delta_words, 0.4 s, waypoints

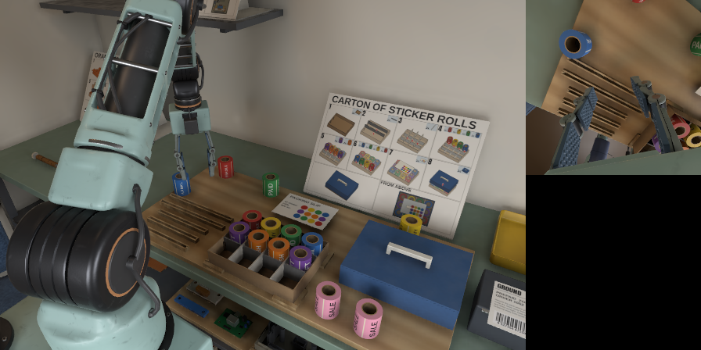R -189 532 885, 0 100 0, 98 0 21, 60. Base. Camera 664, -1 53 85, 100 3 0

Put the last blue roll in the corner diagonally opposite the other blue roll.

R left 66 down 22 away 68 tipaway 0 B500500500
